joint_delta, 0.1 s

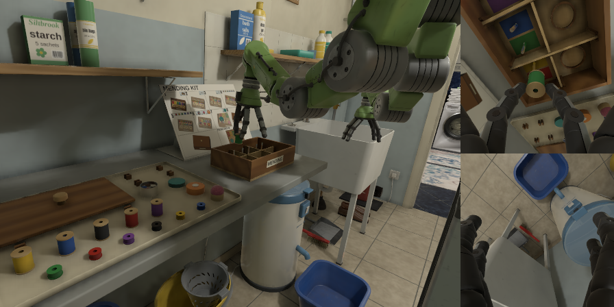R joints 61 3 36 72 123 144 15, 292 -584 61, 0 0 -100, 68 73 0, 126, tips 18 -74 147, 18 74 147, -18 74 147, -18 -74 147. L joints -28 15 36 65 106 158 113, 523 -9 127, 3 9 -100, -92 40 0, 126, tips 18 103 129, 18 -105 127, -18 -21 155, -18 19 155. Torso joints 809. Base. Camera -33 688 331, 63 -71 -31, -74 -67 5

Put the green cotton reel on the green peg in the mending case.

R500499502501499502498500 L473571406505564432556500t500500500i500500500m500502500r500499500 B500500500
